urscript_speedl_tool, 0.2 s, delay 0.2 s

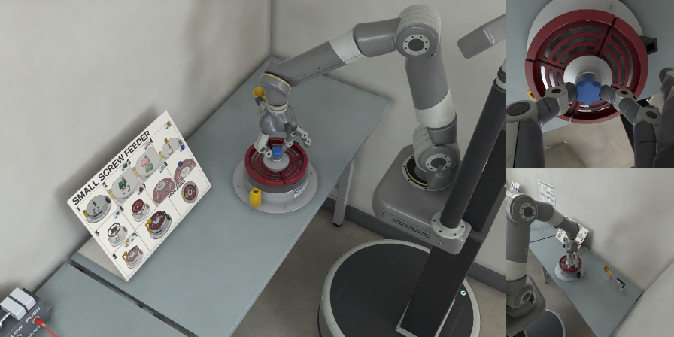R 76 1267 1242, 3 100 2, 84 -3 54, 28, tips 0 -29 175, 30 99 175, 0 23 178, -30 95 176. Base. Camera 1415, 0 74 68, 100 0 0

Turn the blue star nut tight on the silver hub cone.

speedl(in_tool([-0.002, 0.000, 0.001, -0.01, -0.06, 1.58]), a=5)
rq_move(232)
set_thumb([0.000, 0.000, 0.000])
set_index([0.000, 0.000, 0.000])
set_middle([0.000, 0.000, 0.000])
set_ring([0.000, 0.000, 0.000])
set_base([0.000, 0.000, 0.00])
